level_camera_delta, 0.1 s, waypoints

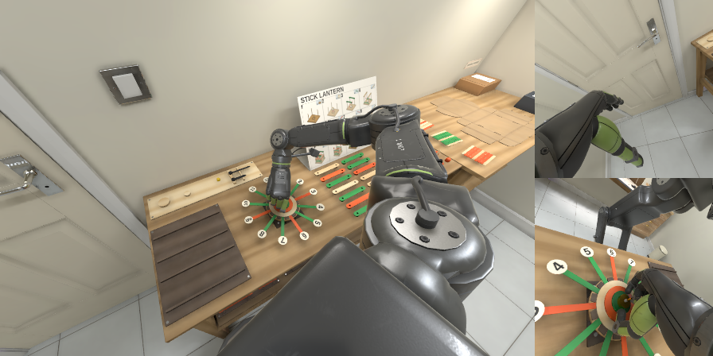R 52 574 396, -1 100 -1, -10 -1 -99, 19, tips 17 23 106, 17 70 108, 6 43 74, -10 40 66, -21 39 60. L -571 262 -174, 0 100 0, 66 0 -75, 96, tips 15 12 123, 21 -106 124, 4 -106 125, -13 -107 122, -28 -104 102. Base. Head -41 48. Camera 606, 0 74 67, 100 0 0

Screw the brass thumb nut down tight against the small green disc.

R501501500500399499501t499499501i500500500m500500500r500500500l500500500 L500501500 B500500500 E502500
